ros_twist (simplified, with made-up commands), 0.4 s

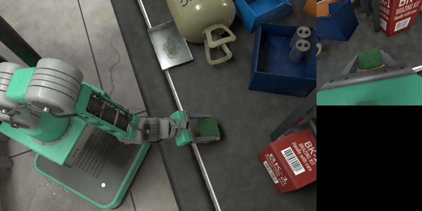R 552 247 84, 62 50 -61, 63 -78 0, 73. Camera 630 -42 1120, -26 26 -93, 88 45 -12

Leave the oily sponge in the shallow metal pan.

twist: {linear: {x: -0.190, y: 0.150, z: 0.011}, angular: {x: -0.01, y: -0.01, z: 0.18}}
gripper: {position: 0.072}
